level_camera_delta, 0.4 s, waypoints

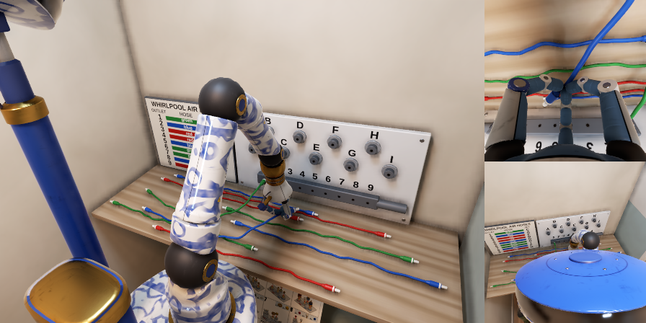R 80 701 841, 12 99 10, -41 -4 91, 2, tips 0 -12 133, 6 6 133, -5 5 132. Base. Camera 1655, -4 50 86, 100 7 0

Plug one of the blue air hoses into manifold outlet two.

R460498580500448498498t500513491i486489487m512491488 B500500500
